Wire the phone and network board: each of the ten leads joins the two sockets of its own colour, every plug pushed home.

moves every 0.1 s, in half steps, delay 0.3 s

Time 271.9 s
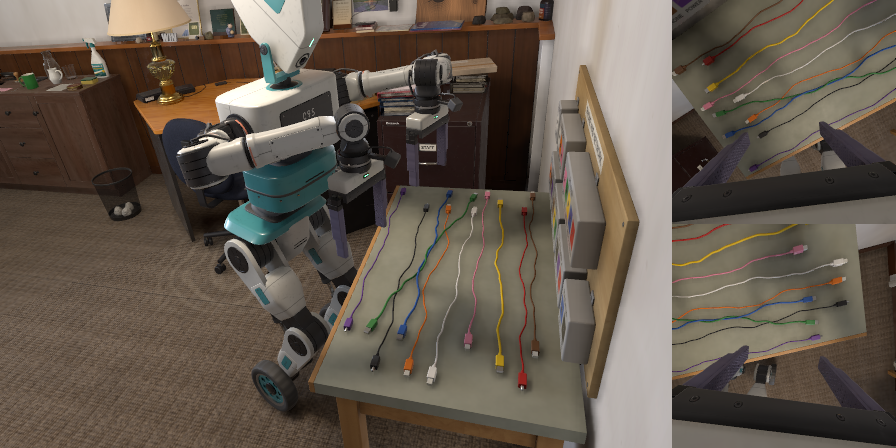C532 R497655477500600500436500423128e423599472 L545655549500600500436500423128e562606620

hold
B500500497
B500500489
B500500478
R498500498 B500500467
L498500498 B500500458
B500500449
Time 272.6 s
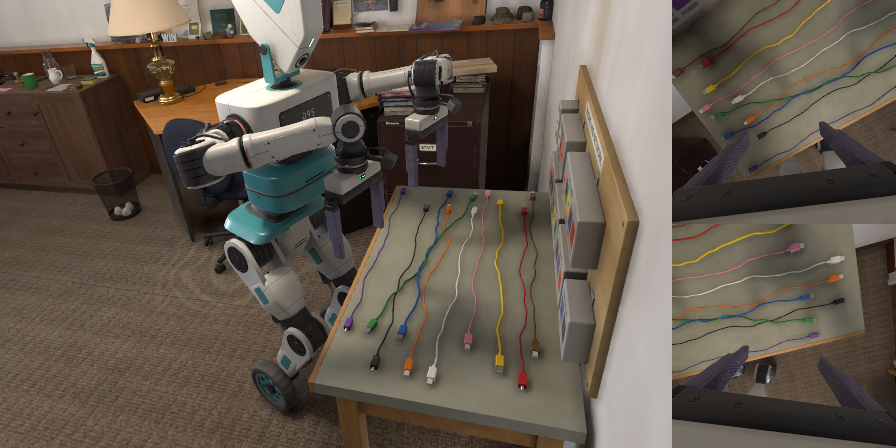C532 R495655476500600500434500425128e422599473 L543655547500600500434500425128e563606618

B500500441
R498500500 L500500498 B500500434
B500500430
B500500426
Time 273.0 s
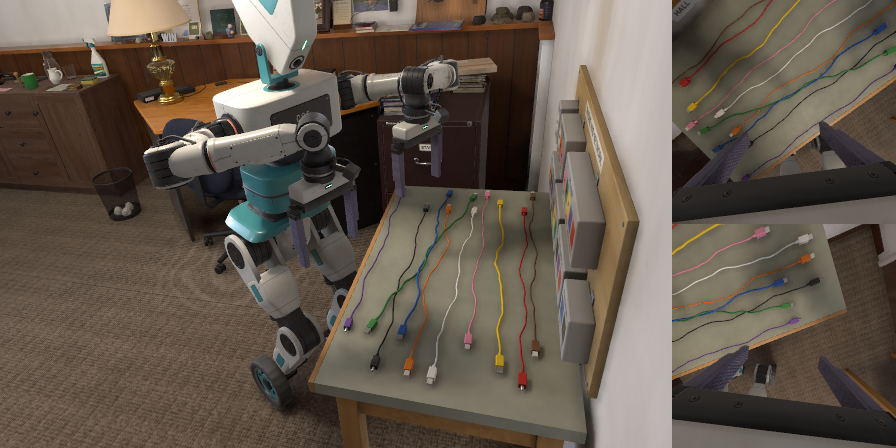C532 R476655469500600500424500435128e405599476 L535655532500600500424500435128e564606602

B500500424
B500500423
B500500424
B500500427
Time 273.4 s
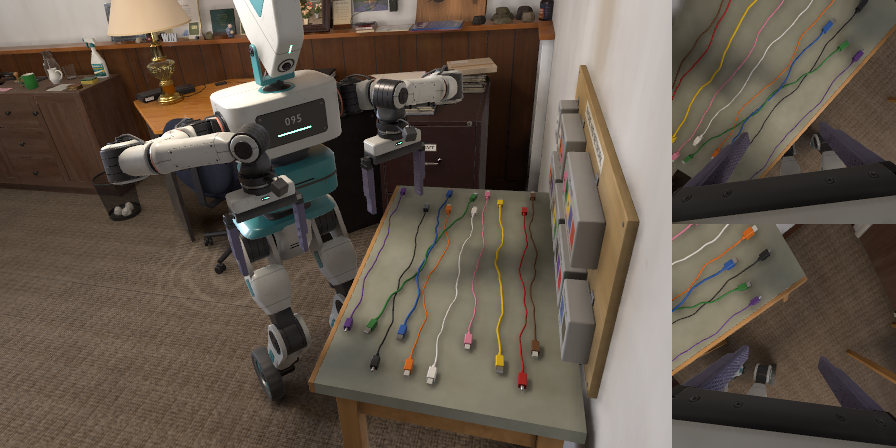C532 R446655464500600500412500453128e379599486 L517655513500600500412500453128e561606575

B500500432
B500500437
B500500444
B500500452
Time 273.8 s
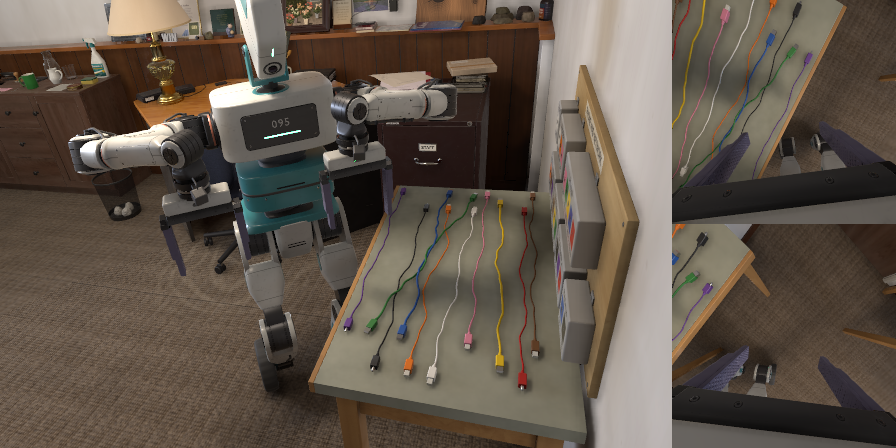C532 R414655467500600500403500475128e354599504 L494655497500600500403500475128e551606547

B500500462
R502500500 L502500502 B500500471
B500500482
B501500492
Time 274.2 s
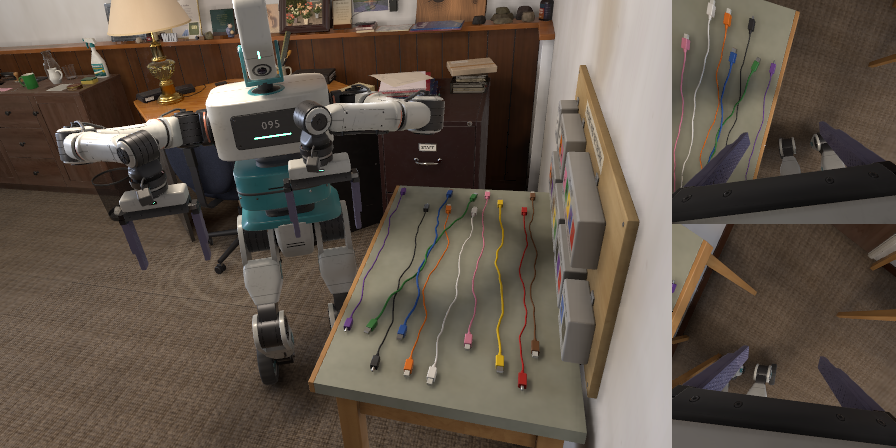C532 R392655473500600500400500491128e338599521 L477655490500600500400500491128e540606529

R502500498 L502500500 B506500499
R502500498 B518500501
B532500501
B544500500
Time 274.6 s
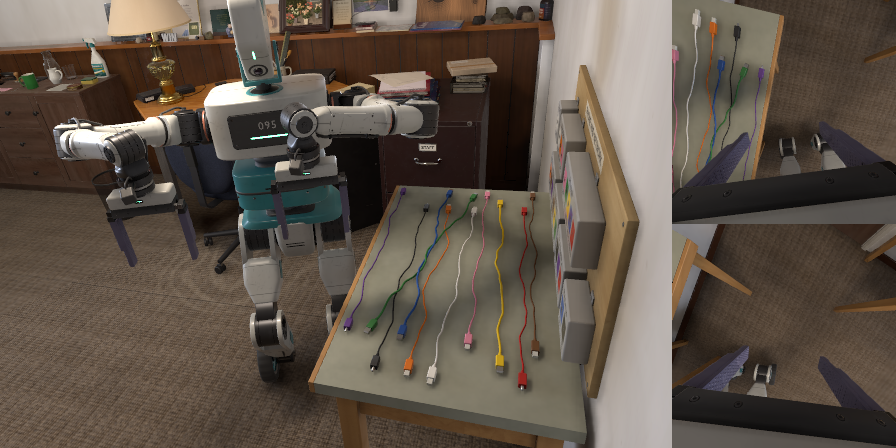C532 R387655475500600500400500496128e333599527 L472655488500600500400500496128e536606522

B553500500
B558500500
B559500500
B557500500
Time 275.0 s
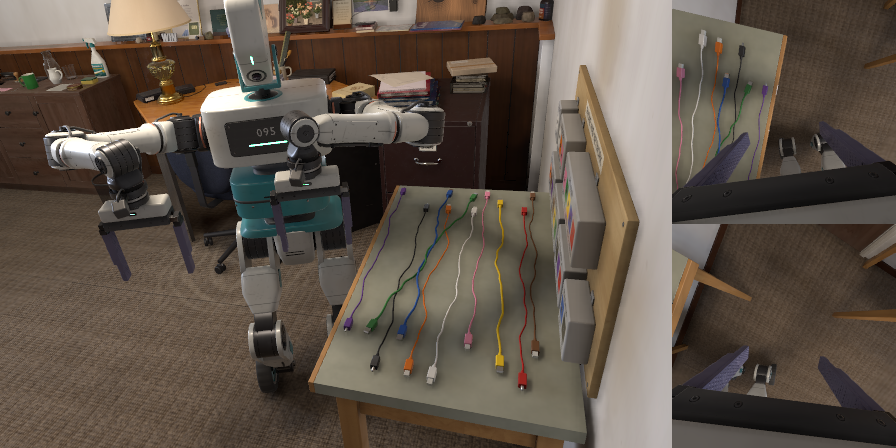C532 R388655459500600500400500496128e334599514 L473655473500600500400500496128e537606510

B553500500
B544500500
B533500500
B520500500
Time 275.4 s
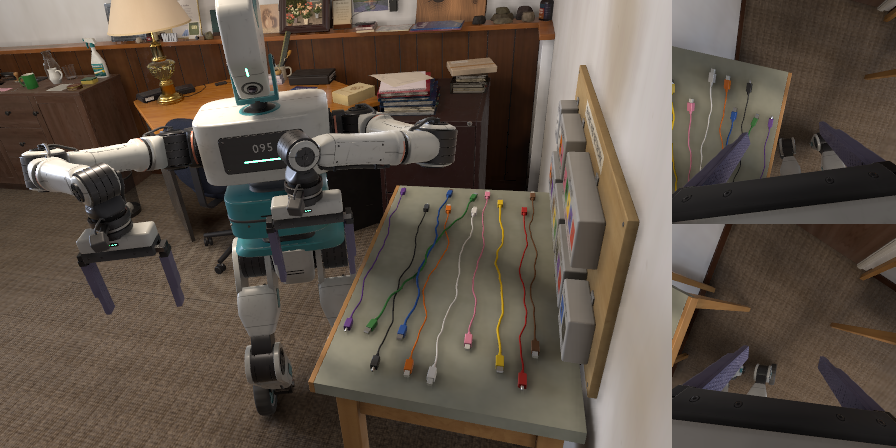C532 R389655433500600500400500496128e336599488 L474655446500600500400500496128e538606484

hold
B500500504
B499500512
B500500521
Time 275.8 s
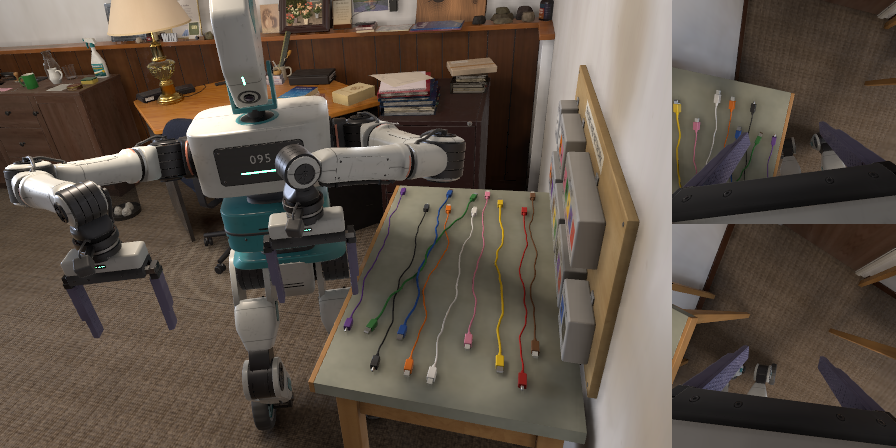C532 R389656420500600500400500496128e336599472 L474656433500600500400500496128e539606468

B500500529
R502500500 L502500500 B500500536
B501500543
R502500500 L502500500 B501500550
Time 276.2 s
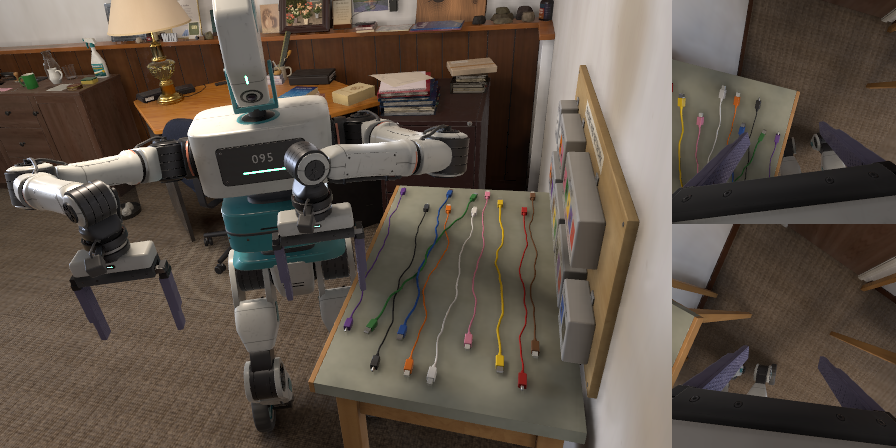C532 R395655418500600500400500491128e339599468 L479655436500600500400500491128e541606472

B500500557
B500500562
B500500567
R502500498 B500500571
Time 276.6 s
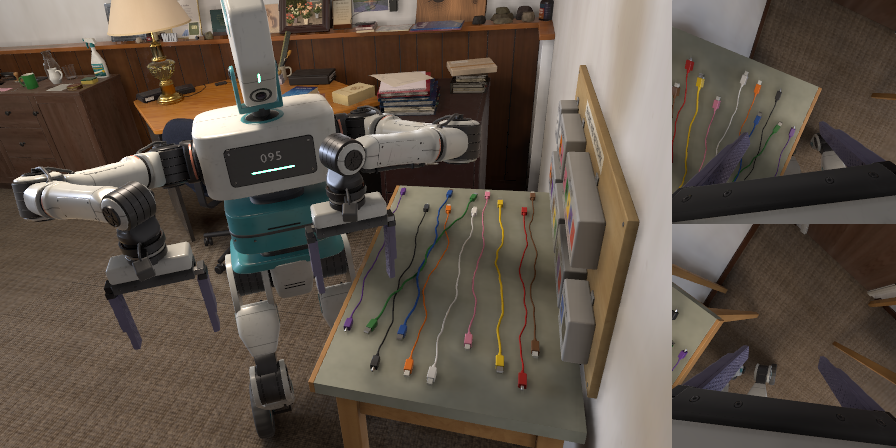C532 R414655412500600500403500477128e350599455 L495655442500600500403500477128e550606486

R502500500 B500500574
L500500502 B500500577
B500500579
B500500580
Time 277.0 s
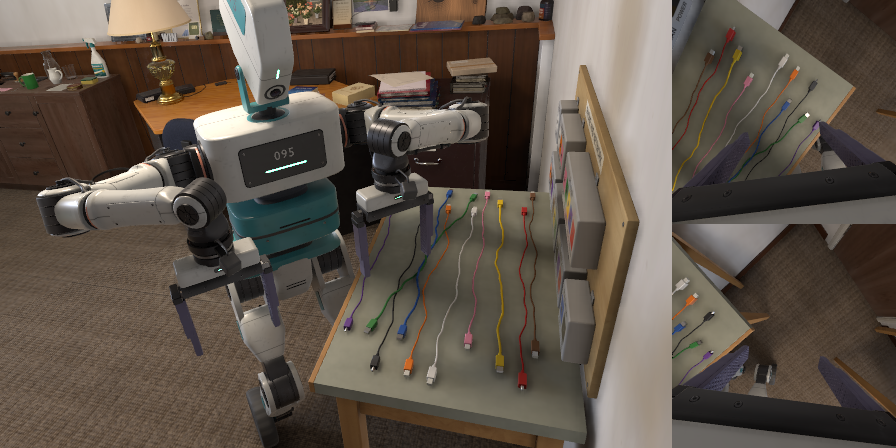C532 R444655410500600500410500457128e371599438 L516655455500600500410500457128e561606509

B500500580
B500500580
B500500579
B500500577
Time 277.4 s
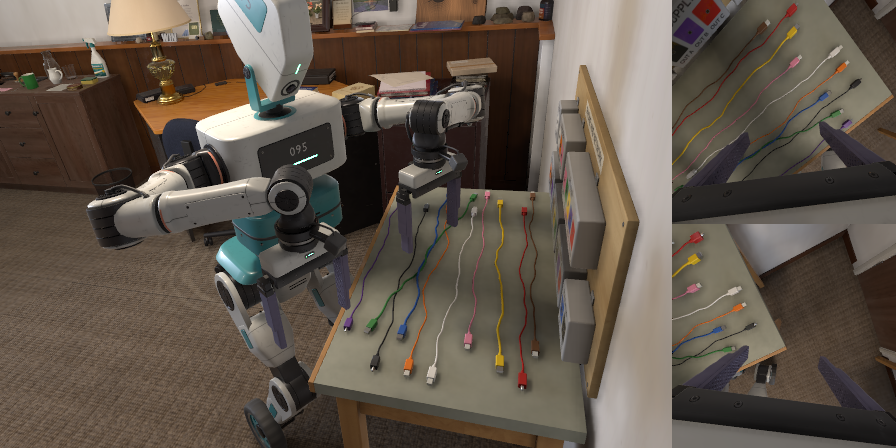C532 R477655414500600500423500436128e400599424 L536655477500600500423500436128e566606539

B500500573
B500500569
B500500565
B500500560
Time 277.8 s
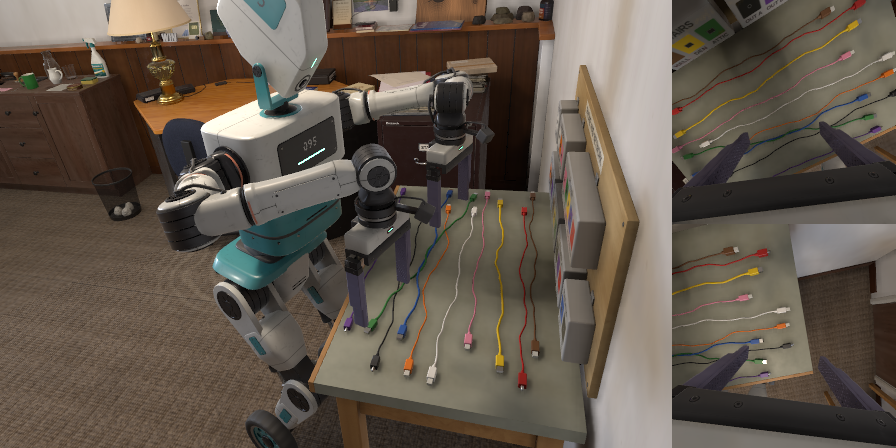C532 R508655427500600500441500419128e431599417 L550655501500600500441500419128e564606570

B500500554
B500500547
B500500540
R500500498 L500500498 B500500533
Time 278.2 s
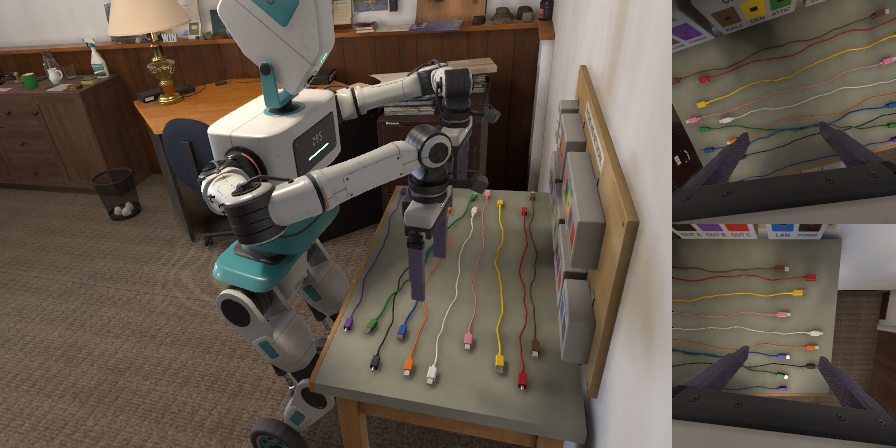C532 R530655442500600500458500409128e457599418 L557655523500600500458500409128e557606594

B500500526
R498500498 B500500518
R498500498 L500500498 B500500509
hold
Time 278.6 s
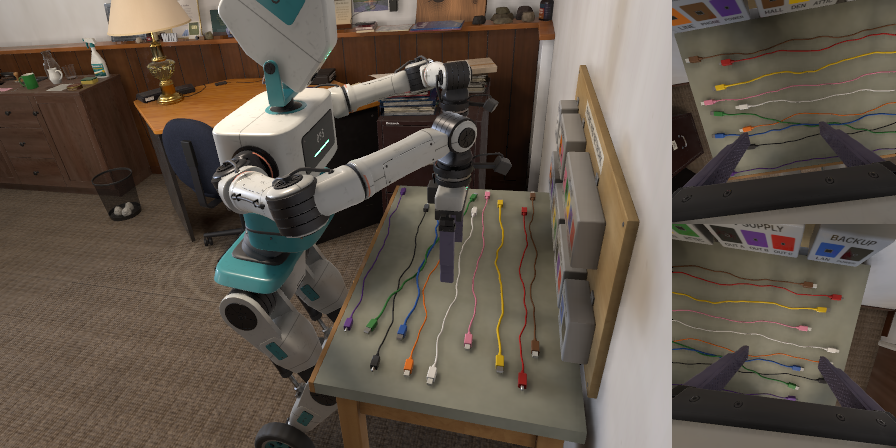C532 R542655453500600500469500405128e474599421 L559655537500600500469500405128e550606608

hold
hold
hold
R494504500496508498460 L499504508502492496460e497490510
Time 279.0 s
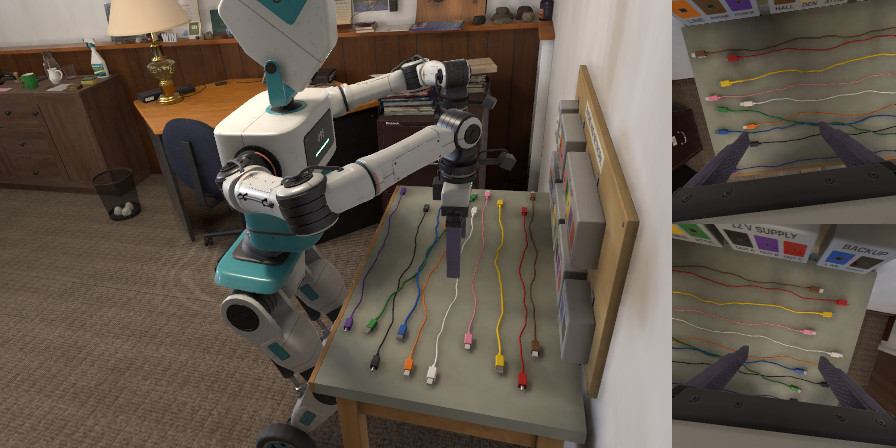C532 R544655455500600500471500404128e478599422 L559655539500600500471500404128e547606612

R486510499492516497460 L497508518503484492460e493476516
R480512497490522495460 L496512530505478490460e492480525
R474514496487528493500 L495516538507472487460
R470516496485532491500 L493518543509470485460
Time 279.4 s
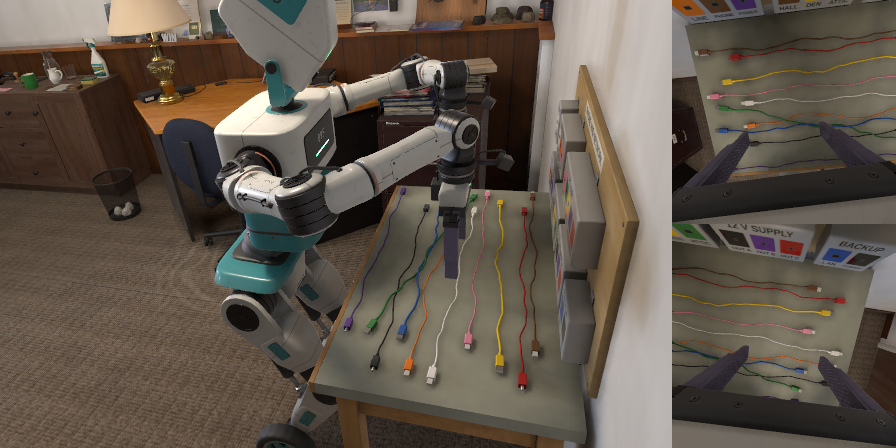C532 R543656455501600498467498406128e477599421 L559656541502600501475501403128e547605612

R468516496485532493460 L491516545509470485460
R468516494485532493460 L491514545509468485460
R466514496485532493460 L491512545507468485473e491484517
R464514496485532493460 L489512545507468485500e487472519
